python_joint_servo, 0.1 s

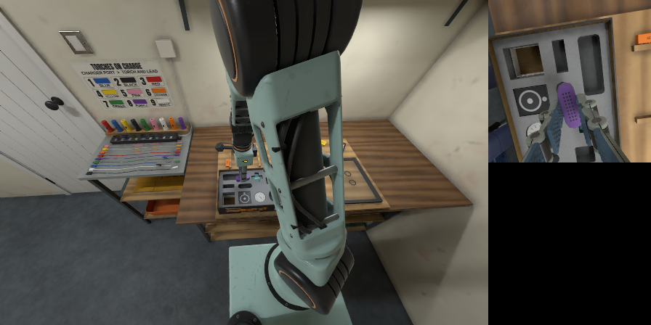R joints -41 22 -27 127 17 35 84, 391 108 144, 0 0 -100, 99 11 0, 22. Torso joints 394. Base. Camera -5 129 724, 62 -4 -78, -7 -100 0
arm.servo_j([-0.710, 0.381, -0.474, 2.210, 0.303, 0.611, 1.471])
arm.gripper.move(0.022)
torso.move(0.394)
base.move(0.000, 0.000, 0.000)

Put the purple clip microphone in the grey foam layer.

arm.servo_j([-0.700, 0.412, -0.473, 2.250, 0.351, 0.551, 1.517])
arm.gripper.move(0.014)
